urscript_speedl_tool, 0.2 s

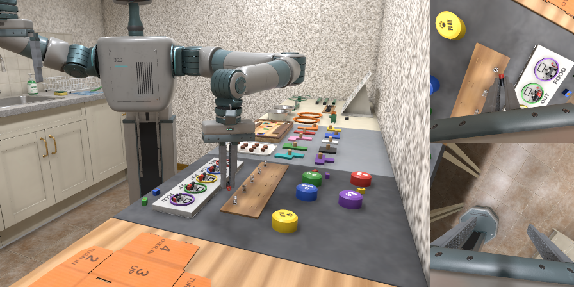R -600 71 975, 0 100 0, -100 0 0, 128. L 32 331 784, 0 100 0, -99 0 -17, 11. Base. Camera 387, 0 27 96, 100 0 0

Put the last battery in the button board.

speedl(in_tool([0.000, 0.000, 0.000, 0.00, 0.00, 0.00]), a=5) # right
rq_move(0) # right
speedl(in_tool([0.011, 0.246, -0.046, 0.00, 0.00, 1.08]), a=5) # left
rq_move(255) # left
set_base([0.000, 0.000, 0.00])
